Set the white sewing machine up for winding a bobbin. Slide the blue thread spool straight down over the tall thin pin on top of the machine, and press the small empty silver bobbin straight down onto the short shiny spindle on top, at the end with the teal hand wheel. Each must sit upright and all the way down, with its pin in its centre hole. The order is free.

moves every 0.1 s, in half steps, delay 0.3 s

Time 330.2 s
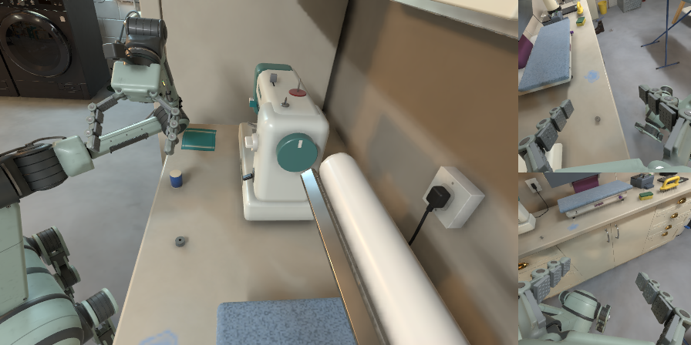C537 R335580269581556482459532415116e254613239 L450575354504564423400502497116e442607448

hold
R500494500 L500494500
R500482500e498480501 L500480500e500482500
R500466500e500464500 L500464500e500464500
R500454500e498454501 L500454500e503456496
R500452500e496452505 L500454500e504456495
R500456500e498456501 L500458500e502458499
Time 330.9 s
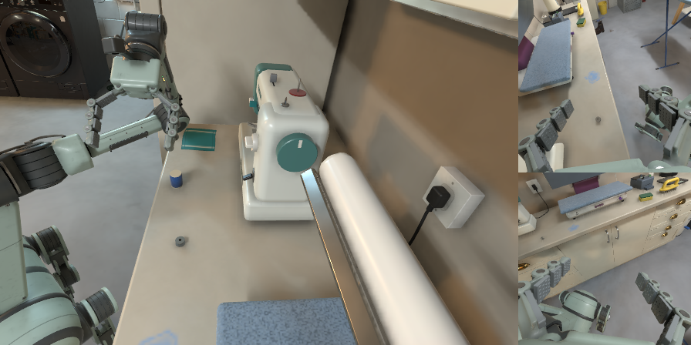C537 R335577269581556482459532415116e253611240 L450572354504563423400502497116e442605448

R500462500e503462496 L500462500e497460504
R500472500e509472491 L500472500e494466510
R500488500 L500486500e495482507
L500498500
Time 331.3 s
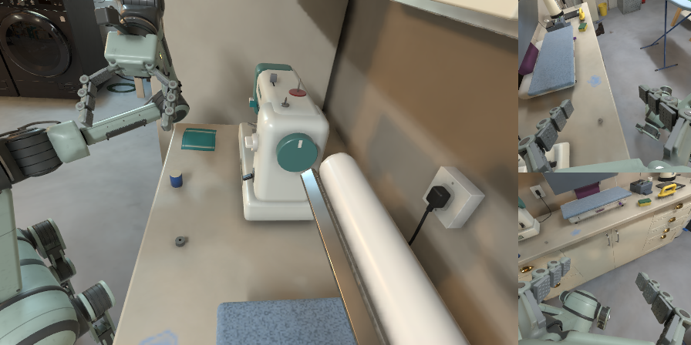C537 R335566269581556482459532415116e252601240 L450562354504564423400502497116e443596447

hold
hold
hold
L500514513500498500496
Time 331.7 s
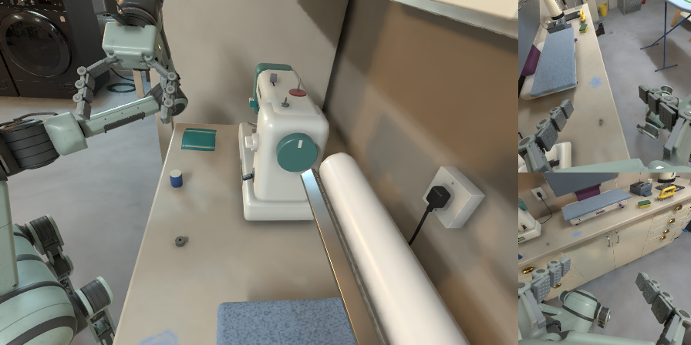C537 R335564269581556482459532415116e254597239 L450559354504564423400502497116e442591448

L501530531497496499488
L502546551496494500500
L504558563496492500480
L505566570496490500500e397548574
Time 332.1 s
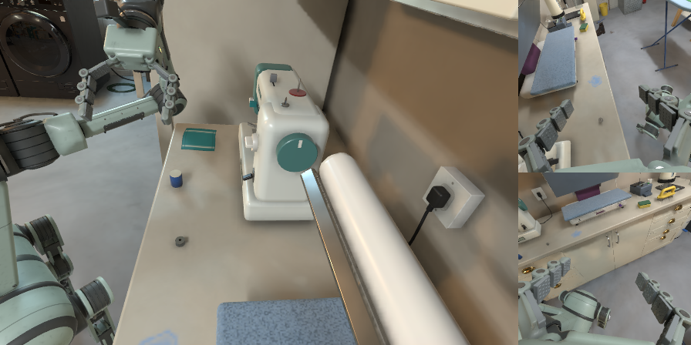C537 R335564269581556482459532415116e254597239 L450561356505563423400502496116e441592450

L505568570496490500484e392550565
L505568570496490500500e394548551
L504568572496490500488
L504568572496492502500
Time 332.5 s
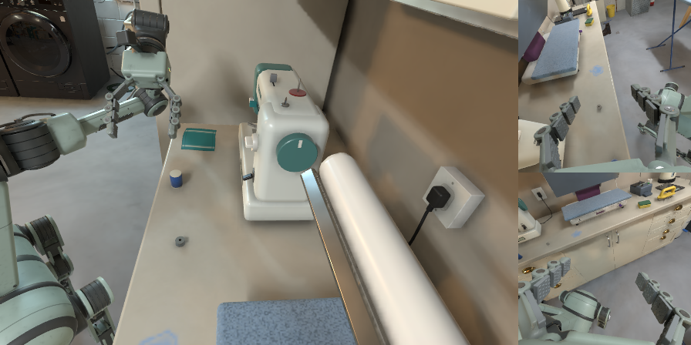C537 R335564269581556482459532415116e253597239 L451575370510560421401502489094e422601466

L503568571498492501488
L505568570497490499500e413548507
L505568570497490499489e419550500
L504564568498490501500e426544496
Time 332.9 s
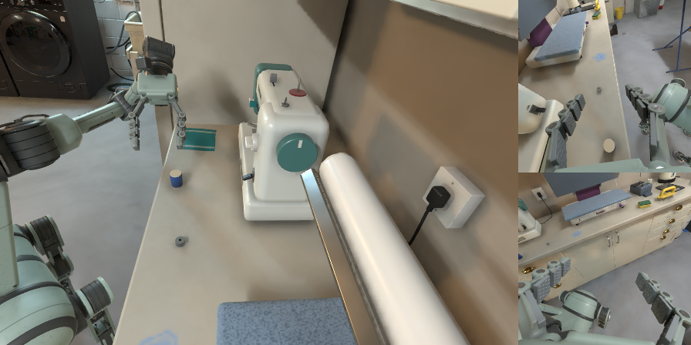C537 R335564269581556482459532415116e253597239 L452590386515556419402501482077e397612475

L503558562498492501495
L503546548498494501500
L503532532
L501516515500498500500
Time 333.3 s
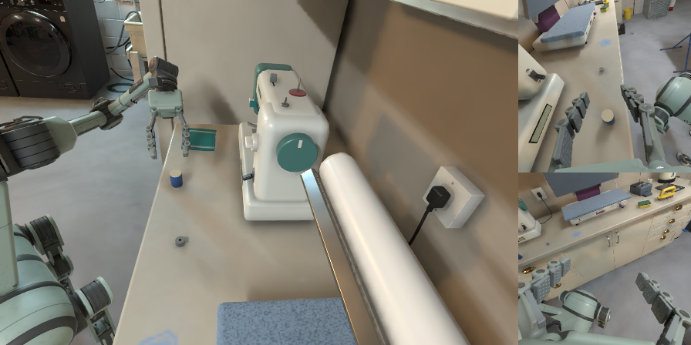C537 R335564269581556482459532415116e254597239 L453605401522553418403500474061e378623475

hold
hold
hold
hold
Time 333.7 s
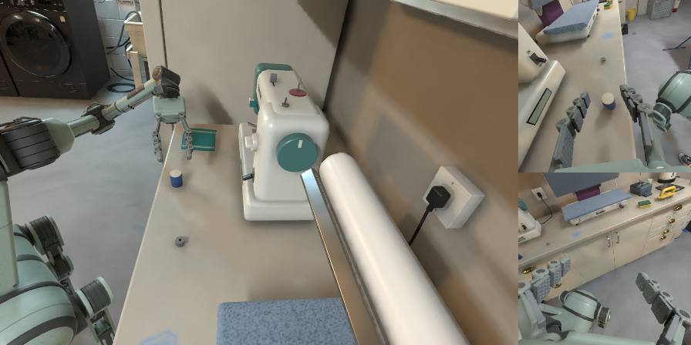C537 R335564269581556482459532415116e254597239 L453611407524552418404500472060e371628474

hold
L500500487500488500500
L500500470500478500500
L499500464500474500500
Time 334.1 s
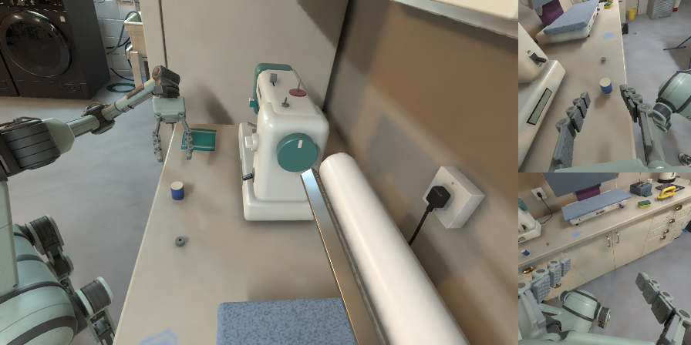C537 R335564269581556482459532415116e254597239 L453611407524553418404500472060e371628474

L501500463500472500500e474498498
L501500468500474500500e481496499
L500500473500480500500
L499500485500488500500
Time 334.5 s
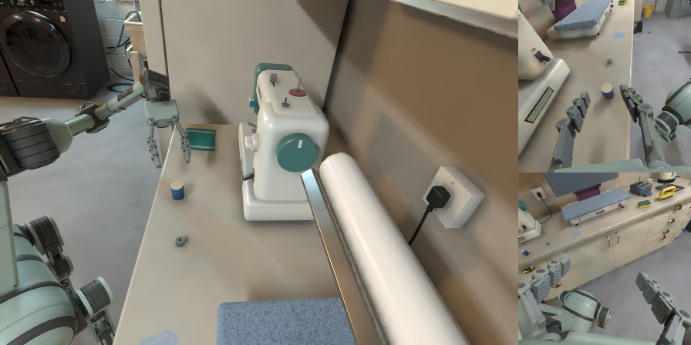C537 R335564269581556482459532415116e253597239 L453611400539553425411500454060e365627474

L500500496
hold
hold
L503514494
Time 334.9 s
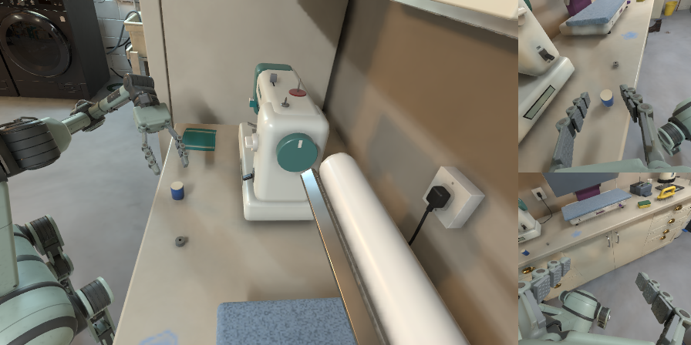C537 R335564269581556482459532415116e253597239 L453611396546553429416500445060e363626474

L509530486
L513538482
L512542480
L511540483
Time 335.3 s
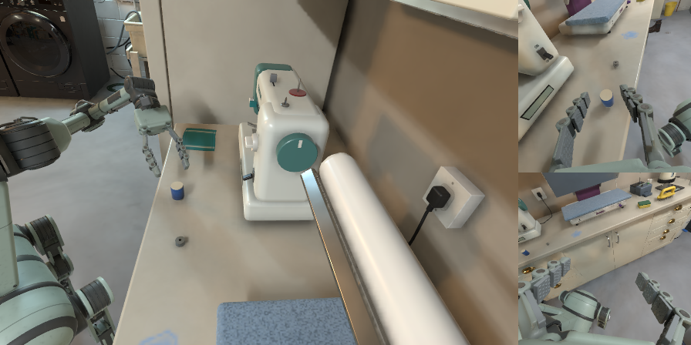C537 R335564269581556482459532415116e253597239 L454614395546553429416500446060e363626474

L510534486e501508497
L509530486
L506524490
L502514495
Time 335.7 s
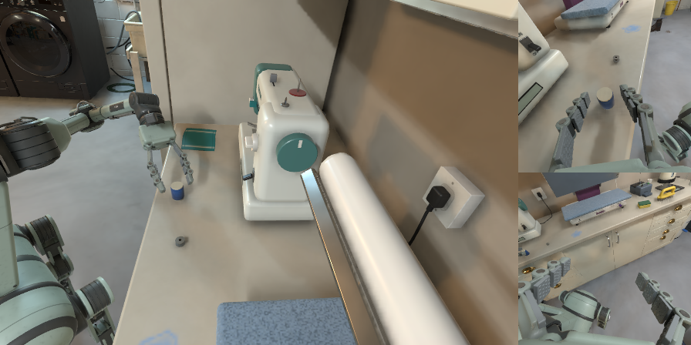C537 R335564269581556482459532415116e253597239 L457622391546553429416500446060e362626474

hold
hold
hold
L500500500500500500464
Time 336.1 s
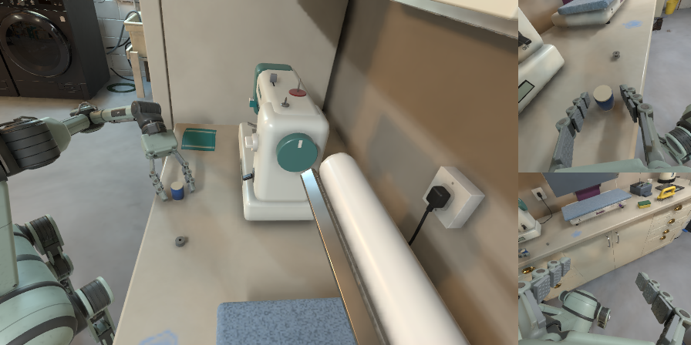C537 R335564269581556482459532415116e254597239 L458626389546553429416500446060e363627473

hold
hold
hold
hold
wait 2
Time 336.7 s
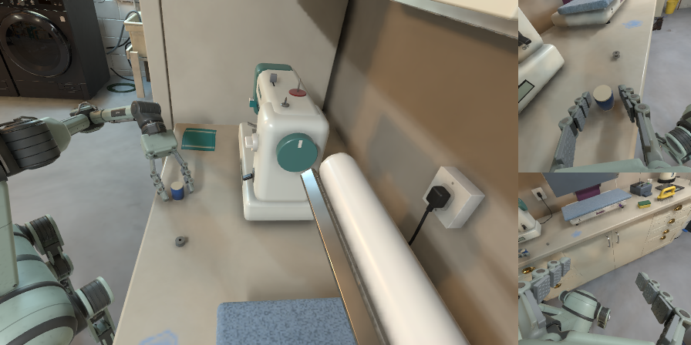C537 R335564269581556482459532415116e254597239 L458626389546553429416500446043e363627473

hold
L500486500500498500500
L503464501500492500500
L508440503500486500500e522476511
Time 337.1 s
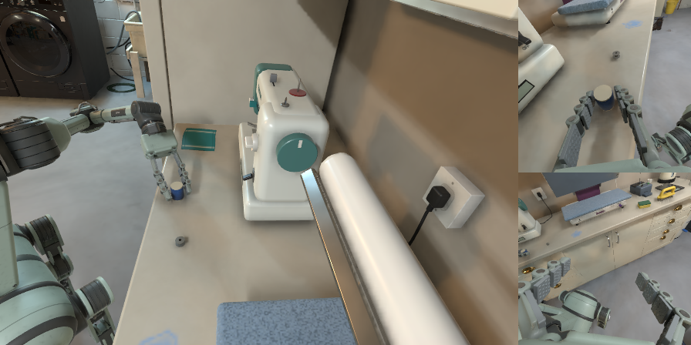C537 R335564269581556482459532415116e254597239 L458626389546553429416500446039e363627473

L516420505500480500500e537466515
L524406508500476500500e549454517
L530402509497476499500e558450512
L533400512497476499500e564448510
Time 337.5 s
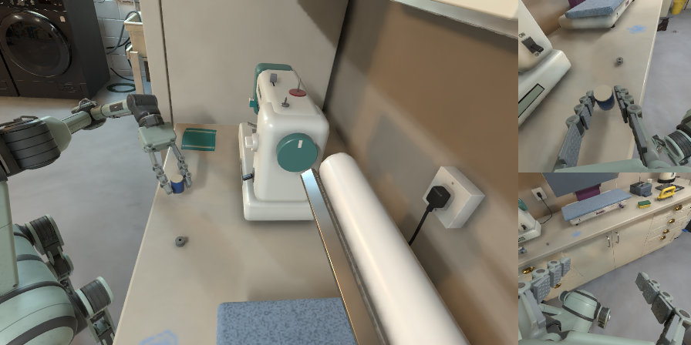C537 R335564269581556482459532415116e254597239 L459619390550553432420500440039e365624475

L536400513499474498500e566440506
L535400511499474498500e571442501
L535400511499474498500e582444493
L536400513499474498500
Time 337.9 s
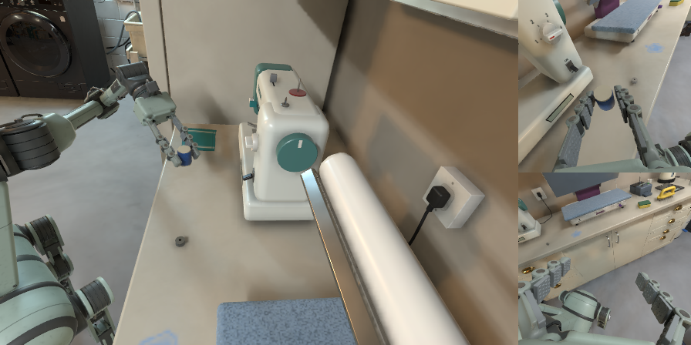C537 R335564269581556482459532415116e253597239 L466594392563554444434500425039e382609478

L536400513499474498500
L533412512499478498500
L530432509501482497500
L528444510501484497500
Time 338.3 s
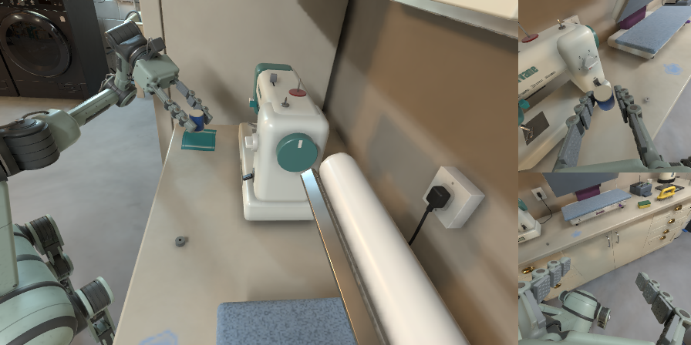C537 R335564269581556482459532415116e254597239 L472575395572553456448500415039e396599476

L528448510500484500500
L531456511500486500500e550478470
L533466512500488500500e492456497
L532464513499488498500e456436511
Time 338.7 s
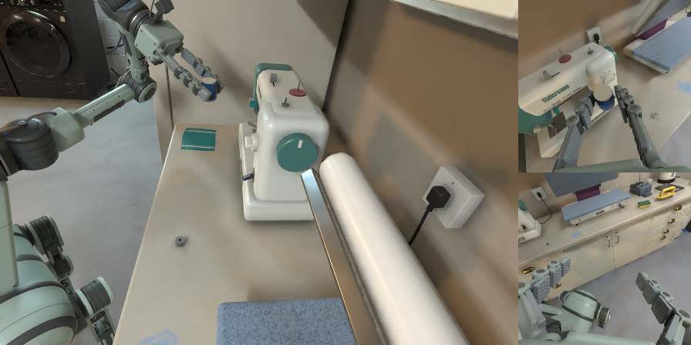C537 R335564269581556482459532415116e254597239 L479558397578553467461500408039e415591469

L531462511501488497500e459440508
L547466516501486497500e473444496
L571470524499482498500
L573480527499482498500
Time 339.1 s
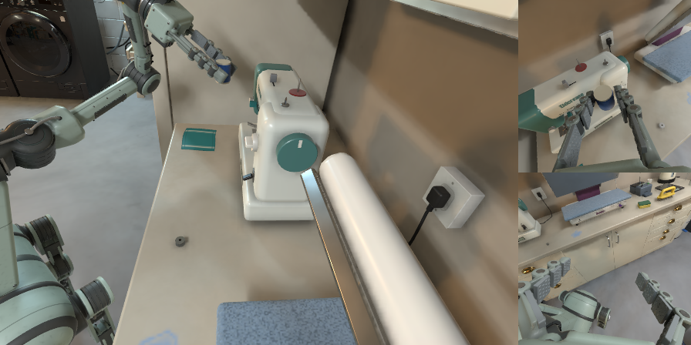C537 R335564269581556482459532415116e254597239 L486549400580554475470499404039e417581466

L557492522501484497500
L533498512
L512500505
L501500502499498498500
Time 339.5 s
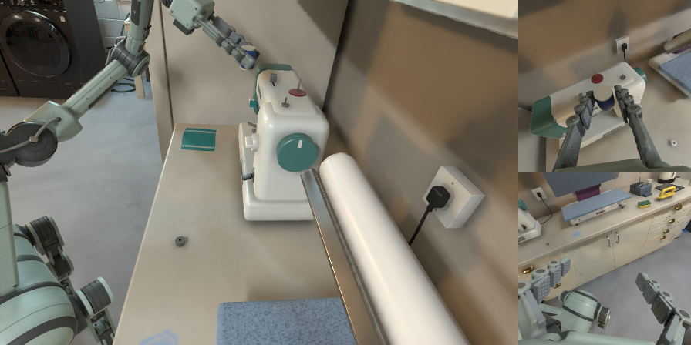C537 R335564269581556482459532415116e253597239 L499543404583554485483500402039e413569464

L500500500
L500500500500500500500
hold
hold
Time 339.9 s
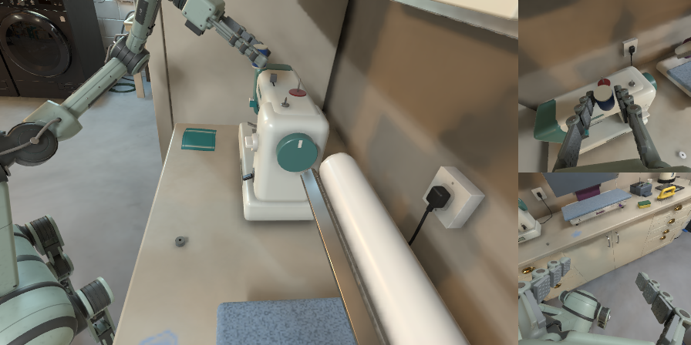C537 R335564269581556482459532415116e253597239 L503543406584553489487500401039e413567463

L512502498501500502500
L530502498
L547502496500500504500
L556502495500500504500
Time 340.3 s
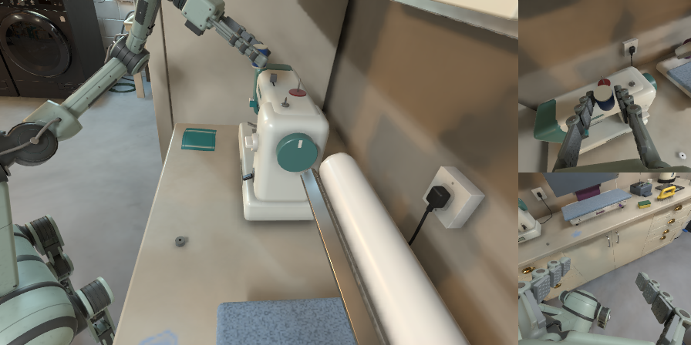C537 R335564269581556482459532415116e253597239 L503543406584553489487500401039e413567463

L560500494500500504500
L560500494500500504500
L550502496501500502500
L537502497
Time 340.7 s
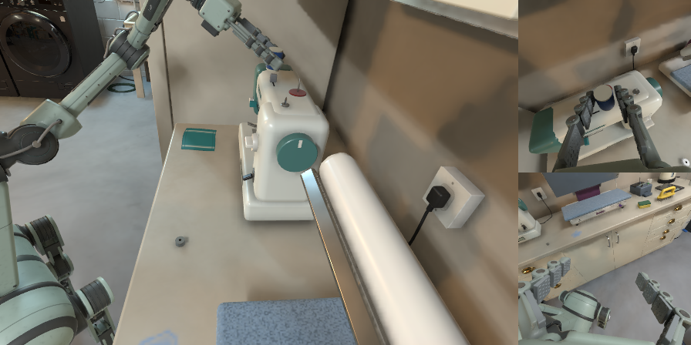C537 R335564269581556482459532415116e253597239 L513544405582556489487500401039e415562459

L524502499500500500500
L513506500
L506510499
L503516501
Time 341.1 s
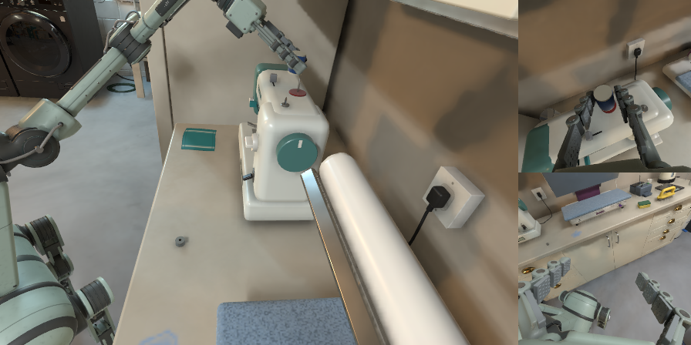C537 R335564269581556482459532415116e253597239 L525544404580559490487500401039e419556452

L500522500
L500530500
L500532500
L500528500
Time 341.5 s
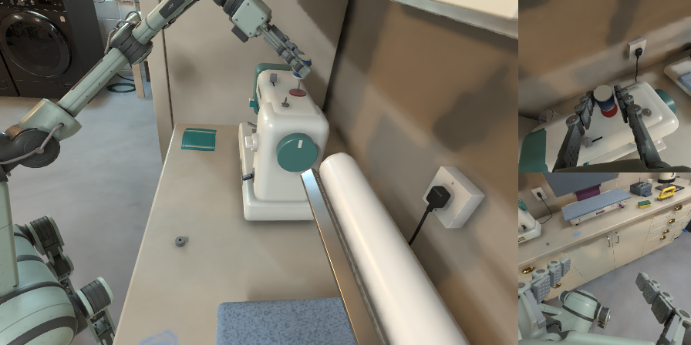C537 R335564269581556482459532415116e253597239 L526546404580559490487500401039e420557453

L500522500
L500516500
L500510500
hold
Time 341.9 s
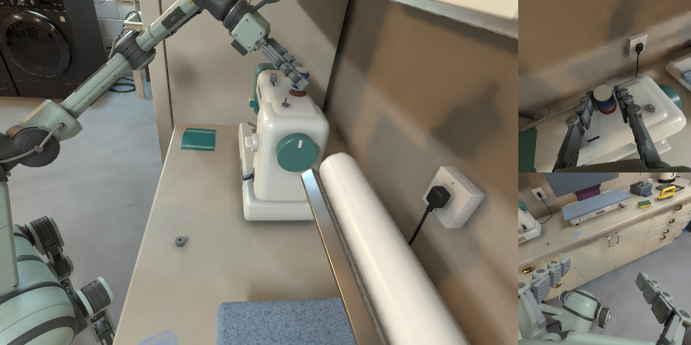C537 R335564269581556482459532415116e253597239 L526553404580558490487500401039e420562456

hold
L500506500
L500502500501500502517
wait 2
L500502500499500503500
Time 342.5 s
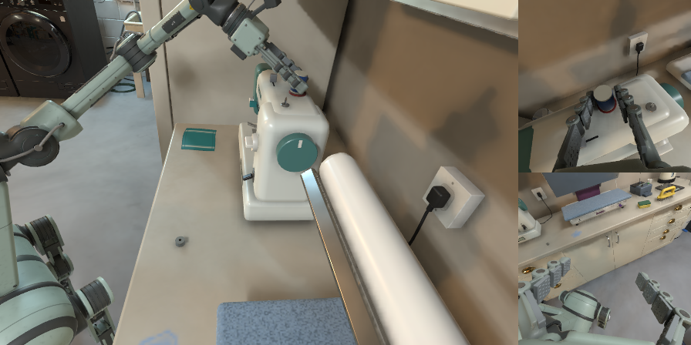C537 R335564269581556482459532415116e253597239 L526554404581558489487500401039e420563457

hold
hold
hold
L490492503
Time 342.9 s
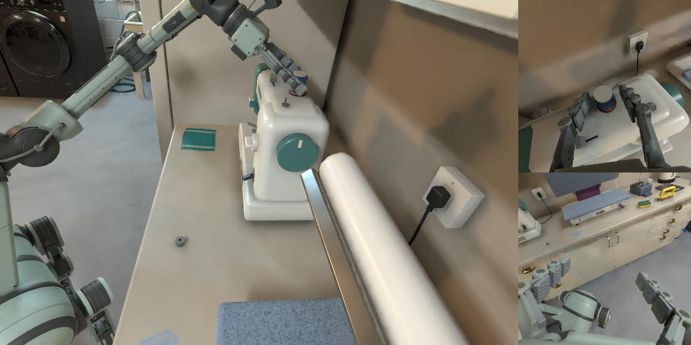C537 R335564269581556482459532415116e253597239 L526554404580559489487500401056e420563456

L478484505
L464478505
L457474504
L462474504e489500508
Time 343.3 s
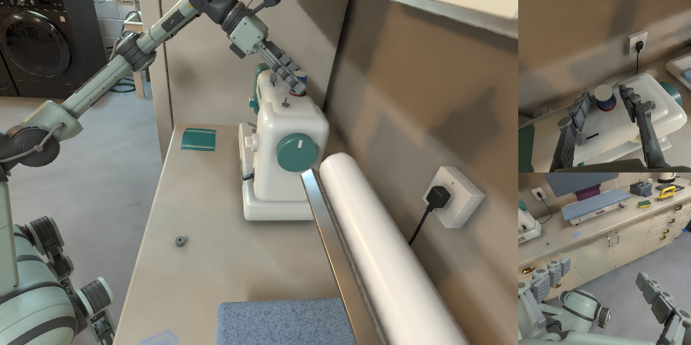C537 R335564269581556482459532415116e253597239 L524553404580559489487500401056e420563456

L469480505
L483492502
L496498500
hold
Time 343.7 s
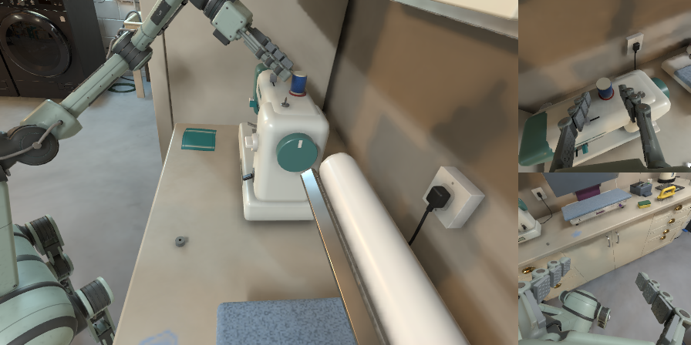C537 R335564269581556482459532415116e253597239 L516547405581558489487500401056e417563459

hold
L485498483501500502500
L465498464502500504497
L447496446500498504500
L436498434499496507496
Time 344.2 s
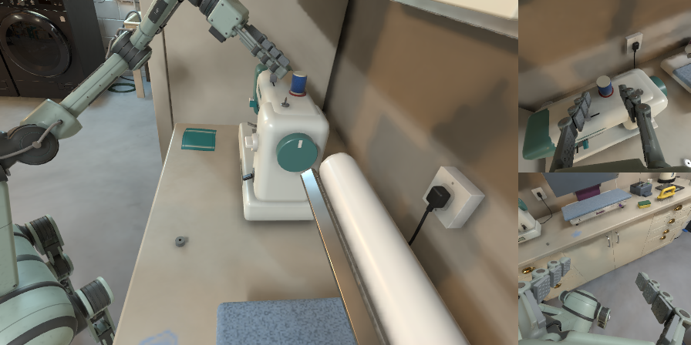C537 R335564269581556482459532415116e254597239 L514547405580559489487500401056e416562459

L431502428500496509500
L427506425500498509500
L428518427499498507500
L432532430499498507497
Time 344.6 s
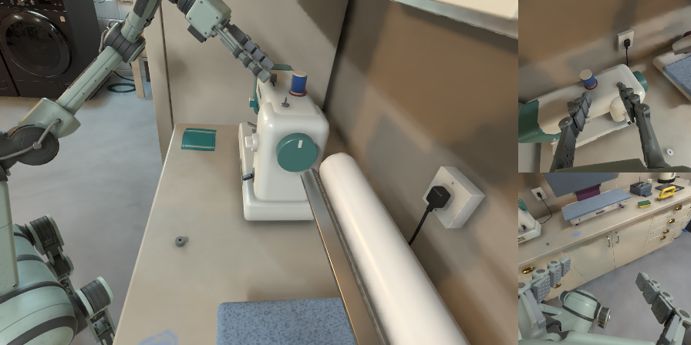C537 R335564269581556482459532415116e253597239 L504547394578561491489500401052e413556457

L436548434500498509500e494476480
L442562440500498509500
L450576447500498509500
L456584455500496509496
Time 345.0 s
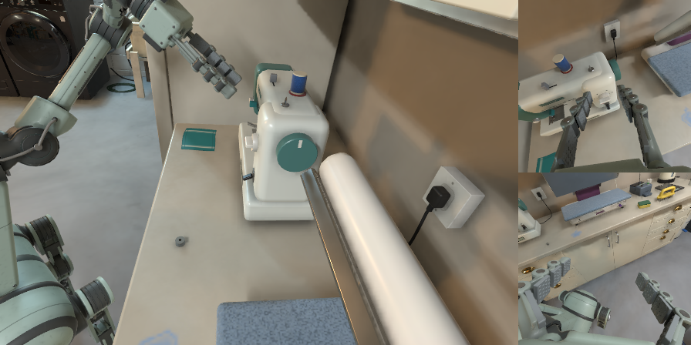C537 R335564269581556482459532415116e253597239 L486552376575566494492500400049e408545451

L464590462500496509500
L469594467498498510500
L470596468498498510500
L469596471500498509497
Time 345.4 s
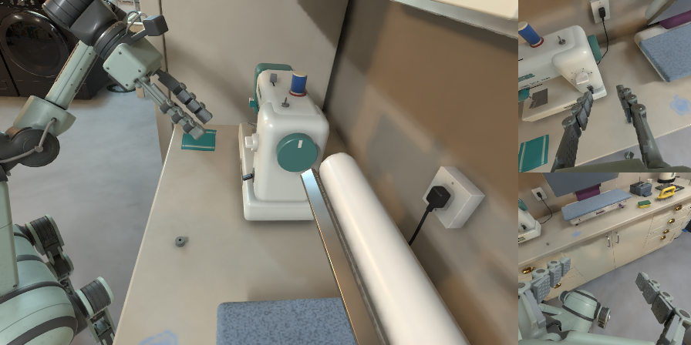C537 R335564269581556482459532415116e253597239 L476566366572570497495500400045e408542448

L469596471500498509500
L471596470500496509500e539494466
L471592470500496509500e558508463
L474584471499498507500e558512463
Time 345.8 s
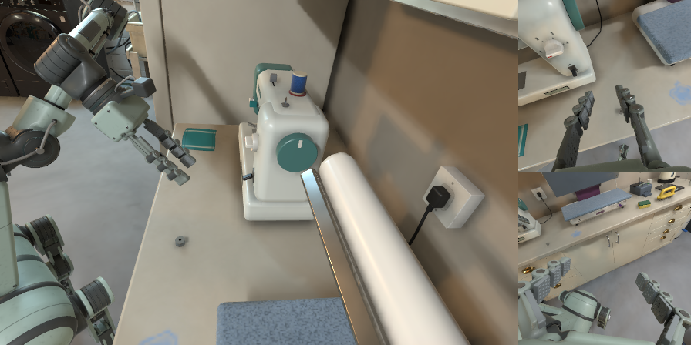C537 R335564269581556482459532415116e253597239 L469588359567574498498500400042e410539443

L480564479498500505500e538504469
L485544488498500505497e519496476
L492522493e510498488
Le503502496
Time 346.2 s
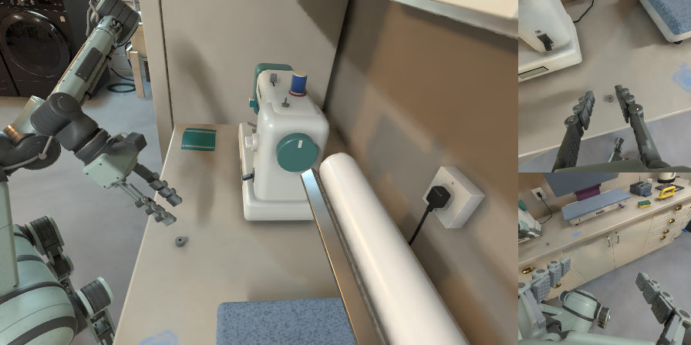C537 R335564269581556482459532415116e253597239 L463608353563577501501500400042e421539434

hold
hold
L500500500
hold
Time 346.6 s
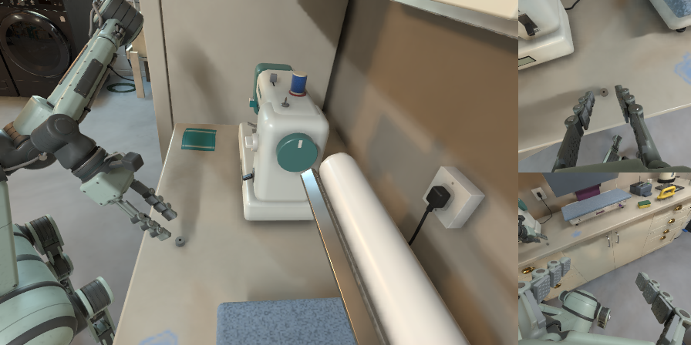C537 R335564269581556482459532415116e254597239 L461614351562579500501500400042e423539431

hold
L506516503
L514534509
L518542509
L518540504
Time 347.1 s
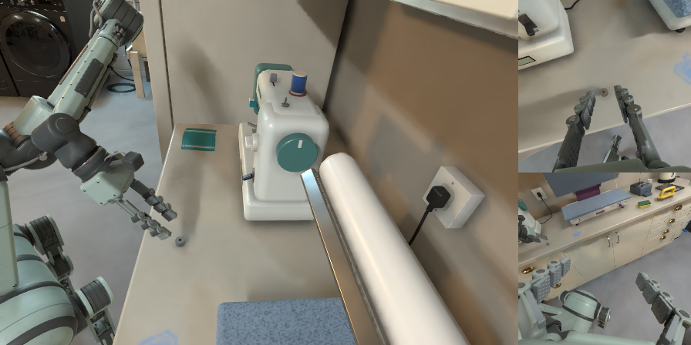C537 R335564269581556482459532415116e254597239 L461614351562579500501500400039e423539431

L517536502
L514530502
L507516501
hold
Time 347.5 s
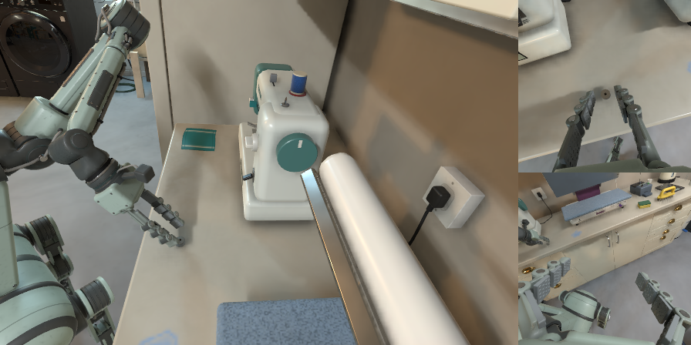C537 R335564269581556482459532415116e254597239 L465622352562579500501500400039e427541430

hold
hold
L500500500500500500476
hold
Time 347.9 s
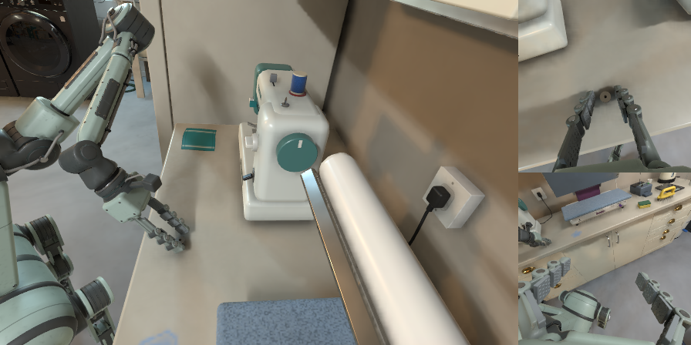C537 R335564269581556482459532415116e254597239 L466627352562579500501500400039e429542429

hold
hold
hold
hold
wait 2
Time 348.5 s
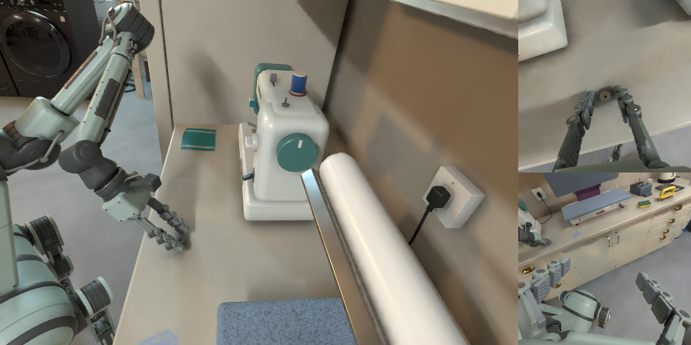C537 R335564269581556482459532415116e254597239 L466626352562579500501500400036e429542429

L500496500
L500478500500500500494
L503456501
L507432505500502500500
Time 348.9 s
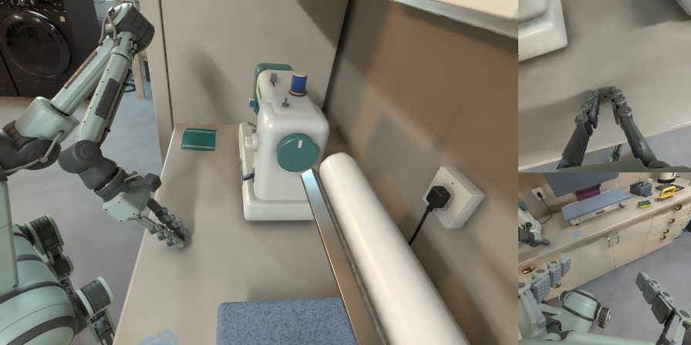C537 R335564269581556482459532415116e254597239 L466626352562579500501500400020e429542429

L512414510500504500500
L517406516
L523404518502502499500
L523404518502502499500
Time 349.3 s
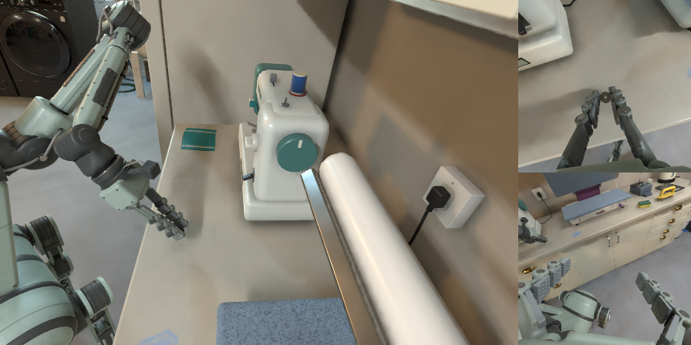C537 R335564269581556482459532415116e254597239 L467617353562579500500499400019e425542434

L523404518502504499500
L523404518e486502512
L523404518499502498500e489498506
L523404518499502498500
